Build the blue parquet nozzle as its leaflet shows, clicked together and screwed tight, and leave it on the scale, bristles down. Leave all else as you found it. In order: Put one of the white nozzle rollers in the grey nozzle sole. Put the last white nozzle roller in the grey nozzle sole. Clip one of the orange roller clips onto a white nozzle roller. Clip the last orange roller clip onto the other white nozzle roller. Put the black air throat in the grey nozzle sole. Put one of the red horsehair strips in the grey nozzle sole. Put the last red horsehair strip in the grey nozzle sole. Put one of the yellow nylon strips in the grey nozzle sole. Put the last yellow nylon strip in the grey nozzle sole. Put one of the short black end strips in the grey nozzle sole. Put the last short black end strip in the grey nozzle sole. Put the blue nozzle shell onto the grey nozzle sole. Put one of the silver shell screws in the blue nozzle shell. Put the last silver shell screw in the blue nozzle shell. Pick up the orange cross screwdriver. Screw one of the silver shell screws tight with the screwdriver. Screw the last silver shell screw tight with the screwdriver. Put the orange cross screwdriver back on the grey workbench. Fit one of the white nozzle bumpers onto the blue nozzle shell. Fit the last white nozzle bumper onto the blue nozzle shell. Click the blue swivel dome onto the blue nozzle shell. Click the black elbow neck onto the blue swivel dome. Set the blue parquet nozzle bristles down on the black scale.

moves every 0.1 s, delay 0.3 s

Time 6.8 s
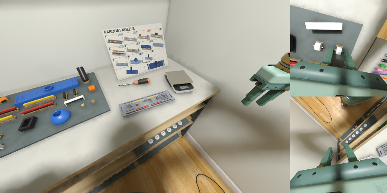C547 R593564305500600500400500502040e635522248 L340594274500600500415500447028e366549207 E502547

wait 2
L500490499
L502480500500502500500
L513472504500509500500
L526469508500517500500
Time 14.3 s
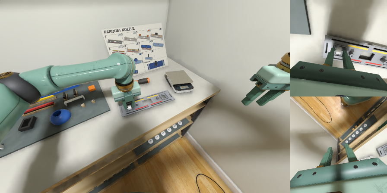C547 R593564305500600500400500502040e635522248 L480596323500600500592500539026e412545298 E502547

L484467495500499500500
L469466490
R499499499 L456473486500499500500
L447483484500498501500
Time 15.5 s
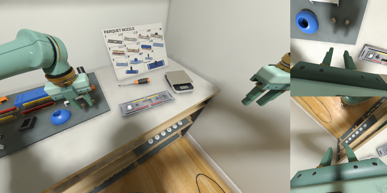C547 R593564305500600500400500502040e635522248 L433578308500600500590500544034e374535267 E502547

L441500482499497501500
L442500482
L442500482500498501500
L441501482500498501500
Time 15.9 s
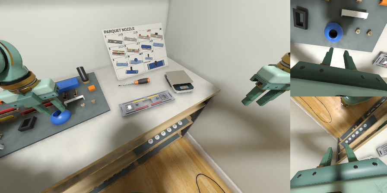C547 R593564305500600500400500502040e635522248 L408578300500600500588499547034e365536244 E502547

L441500482500498501500
L441500483500498500500e500503465
L442501483500498500500
L445503484500498501500
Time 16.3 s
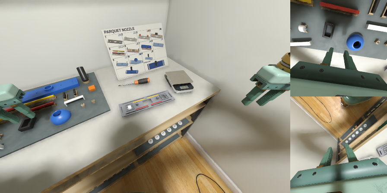C547 R593564305500600500400500502040e635522248 L384578292500600500587500550034e363536224 E502547

L451506485
L459510487500499501500
L472514492
L485516496500499501500e501506495
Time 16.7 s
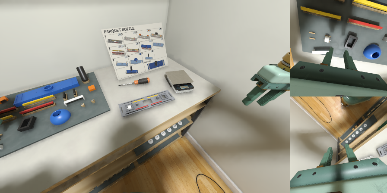C547 R593564305500600500400500502040e635522248 L361579285500600500585499552034e364537214 E502547

Re500498499 L494513498
L498508499
hold
hold
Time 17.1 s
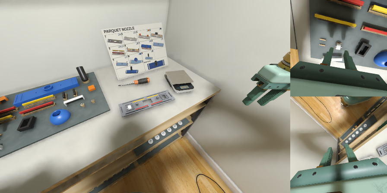C547 R593563305500600500400500502040e635521247 L353585282500600500585500553034e364538211 E502547

hold
L500500500
hold
hold
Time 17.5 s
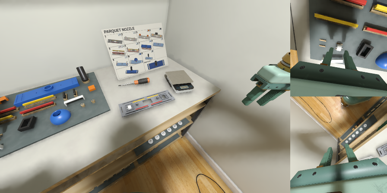C547 R593564305500600500400500502040e635521247 L353586282500600500585500553034e364538211 E502547

hold
L501507499
L502514499500499499500
L501516499e500505499
L501515499
L500509500
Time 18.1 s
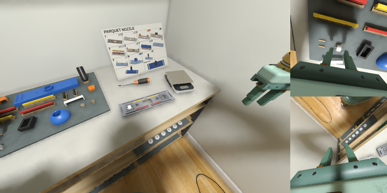C547 R593564305500600500400500502040e635521247 L354590282500600500585500553034e364538211 E502547

hold
hold
hold
L500499499500500500474
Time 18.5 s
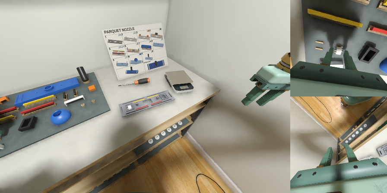C547 R593564305500600500400500502040e635521248 L354594282501600500584500554034e364540211 E502547

hold
hold
hold
hold
hold
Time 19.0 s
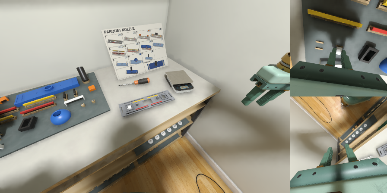C547 R593564305500600500400500502040e635521248 L354594282501600500584500554015e364540211 E502547

L500490499
L502480500
L514471504
L528468509500501500500
L543472513
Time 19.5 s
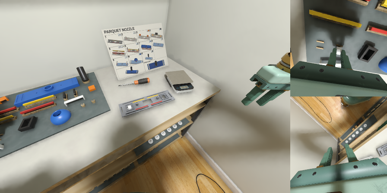C547 R593564305500600500400500502040e635521248 L354590282500600500584500554015e364539211 E502547

L553480517499501500500
L559488519499501500500
L561493519500502499500
L562495519500502499500
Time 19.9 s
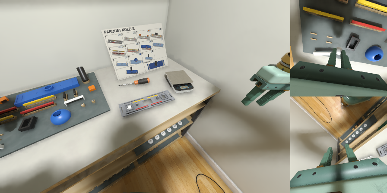C547 R593564305500600500400500502040e635521248 L370579288500600500585500553015e363536217 E502547

L561497519500502499500
L561499519
L561499519500502499500e511500553
L561499519e516497555
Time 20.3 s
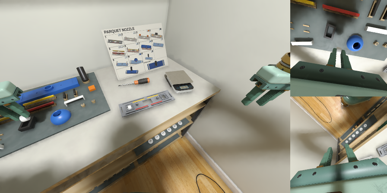C547 R593564305500600500400500502040e635521248 L395576297499600500586501551015e363536234 E502547

L561499520500502499500
L561500520500502499500
L561499519501502499500
L562499519501502499500
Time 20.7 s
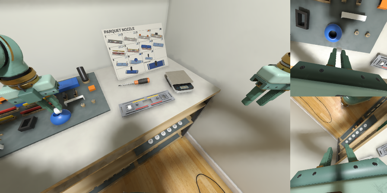C547 R593564305500600500400500502040e635521248 L421576306500600500587500549015e369536257 E502547

L561499520
L561499520500502500500
L561499519
L561499519501502499500
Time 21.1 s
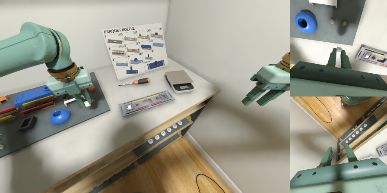C547 R593564305500600500400500502040e635521247 L446576315500600500589500546015e385534280 E502547

L561499520501502499500
L561499520501502499500
L562500520501502499500
L561500520
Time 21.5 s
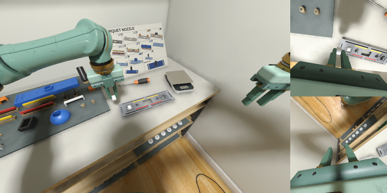C547 R593564305500600500400500502040e635521247 L469576322499600499590501544015e401532293 E502547

L561501520501501499500
L560502520501501499500
L559505520502502499500
L554509518
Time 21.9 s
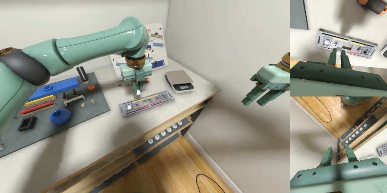C547 R593564305500600500400500502040e635521247 L497576333500600499591501542015e433531303 E502547

L546513515
L532517511
L519519507501501499500
L508516504
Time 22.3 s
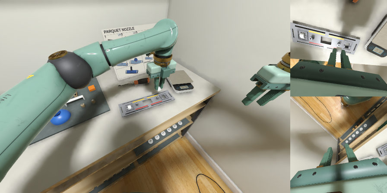C547 R593564305500600500400500502040e634521247 L520580340500600499592501540015e459534302 E502547

L502510502
hold
L499501500
hold
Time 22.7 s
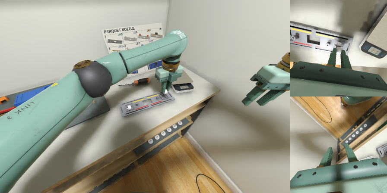C547 R593564305500600500400500502040e635521247 L525586342500600500592500539015e466538300 E502547

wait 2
L500501500
L499502501501500501500
L499502501
L499502500
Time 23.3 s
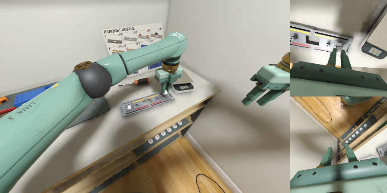C547 R593564305500600500400500502040e635521247 L525587342500600500592500539015e466538300 E502547

L499504500
L499505500
L500506500
L500508499
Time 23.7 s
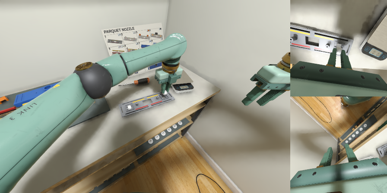C547 R593564305500600500400500502040e635521247 L524588343499600501592500539015e466539300 E502547

L500508499
L500508500
L500508500
L500508499
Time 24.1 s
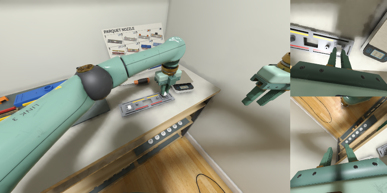C547 R593564305500600500400500502040e635521247 L524592343499600500592500539015e466541300 E502547

L499505499
L499503499
L500501500
hold
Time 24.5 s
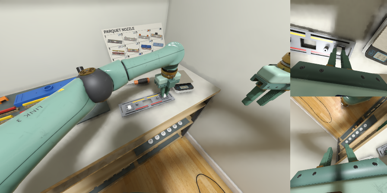C547 R593564305500600500400500502040e635521247 L524595343499600500592500539015e466543300 E502547

hold
hold
hold
L500499499500500500511
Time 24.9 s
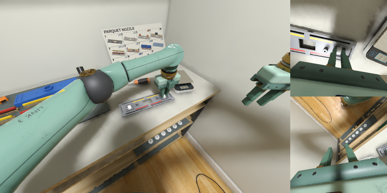C547 R593564305500600500400500502040e635521247 L524596343499600501592500539015e466543300 E502547

hold
hold
hold
hold
hold
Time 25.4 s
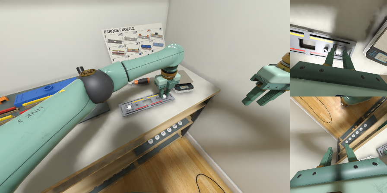C547 R593564305500600500400500502040e635521247 L524596343499600501592500539026e466543300 E502547

hold
hold
hold
hold
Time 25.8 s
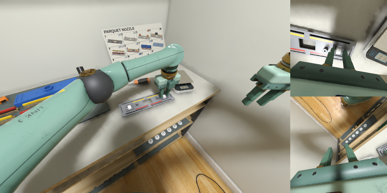C547 R593564305500600500400500502040e635521247 L524596343499600501592500539026e466543300 E502547

hold
hold
hold
hold
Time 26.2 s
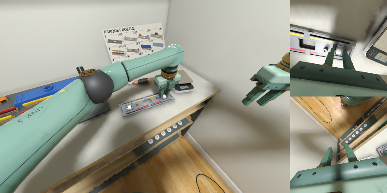C547 R593564305500600500400500502040e635521247 L524596343499600501592500539026e466543300 E502547

hold
hold
hold
hold
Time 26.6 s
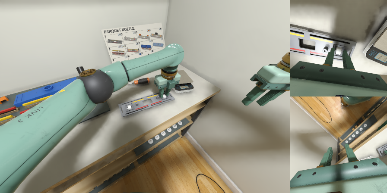C547 R593564305500600500400500502040e635521247 L524596343499600500592500539026e466543300 E502547

hold
L499491500
L499482499
L500476499
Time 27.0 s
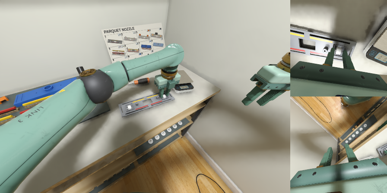C547 R593564305500600500400500502040e635521247 L524596343499600501592500539026e466543300 E502547

L500476499
L500484499
hold
hold
